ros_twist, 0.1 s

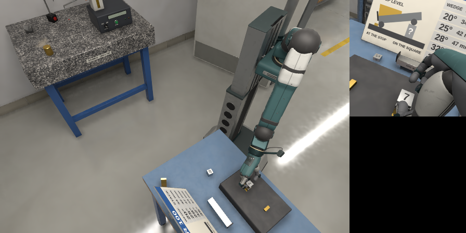R 247 -593 102, 43 -15 -89, -27 -96 3, 23, tips 16 20 107, 16 73 108, 6 43 73. Base. Camera 229 -1081 1047, -39 47 -79, 76 65 0

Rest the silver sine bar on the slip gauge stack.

twist: {linear: {x: -0.013, y: 0.006, z: 0.142}, angular: {x: 0.00, y: 0.00, z: 0.00}}
gripper: {position: 0.023}
thumb: {thumb_x: 0.000, thumb_y: 0.000, thumb_z: 0.000}
index: {index_x: 0.000, index_y: 0.000, index_z: 0.000}
middle: {middle_x: 0.000, middle_y: 0.000, middle_z: 0.000}
cmd_vel: {linear: {x: 0.000, y: 0.000}, angular: {z: 0.00}}
